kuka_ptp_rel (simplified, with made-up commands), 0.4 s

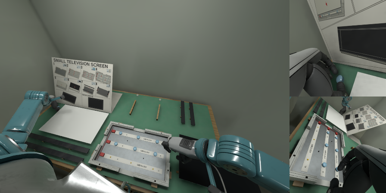R joints 60 36 -76 131 53 -62 12, 319 -6 93, 1 5 -100, 22 97 5, 12, tips 18 28 106, 18 66 108, 6 44 74. L joints -6 46 40 74 23 -60 33, 303 761 9, 2 5 -100, -39 -92 -6, 12, tips 17 -28 106, 18 -66 108, 7 -43 74. Torso joints 314. Base. Head 25 44. Camera 140 35 554, 65 31 -69, 43 -90 0

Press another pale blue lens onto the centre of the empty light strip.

R: PTP_REL {A1 0.04, A2 -0.10, A3 -0.01, A4 -0.09, A5 0.02, A6 -0.04, A7 0.01}
L: PTP_REL {A1 0.34, A2 -0.11, A3 -0.37, A4 -0.66, A5 -0.15, A6 0.56, A7 -0.05}
L: GRIP(7.2)
L: SET_thumb({thumb_x 0.2, thumb_y -5.1, thumb_z -0.4})
L: SET_index({index_x 0.0, index_y 5.0, index_z 0.1})
